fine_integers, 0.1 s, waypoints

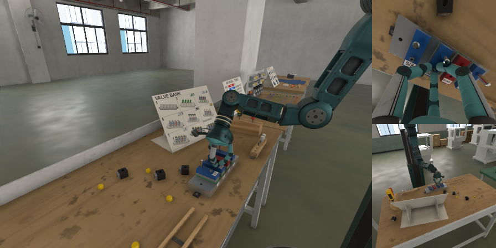R 447 137 78, 3 -1 -100, -5 -100 1, 13, tips 0 -14 152, 13 7 152, -13 8 152. Base. Camera 224 733 493, 49 -79 -38, -85 -53 1
44695,13703,7795,31302,-804,430,1276,0,-1407,15181,1261,728,15225,-1336,771,15199,0,0,0

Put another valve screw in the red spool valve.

44716,13699,7836,31302,-803,429,1907,0,-1735,15162,1573,877,15208,-1641,917,15191,-48,0,0
